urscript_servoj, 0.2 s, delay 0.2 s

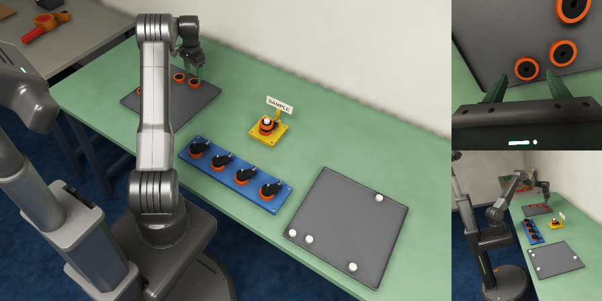R joints -35 63 47 0 70 47, 655 344 60, 0 0 -100, 19 98 0, 68. Torso joints 498. Base. Camera -233 -420 982, 52 35 -78, 57 -82 1
servoj([-0.6189, 1.1041, 0.8193, -0.0005, 1.2152, 0.8128])
rq_move(98)
set_torso([0.498])
set_base([0.000, 0.000, 0.0000])

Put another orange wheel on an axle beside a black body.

servoj([-0.6178, 1.1331, 0.8288, -0.0005, 1.1769, 0.8118])
set_base([0.000, 0.000, 0.0001])
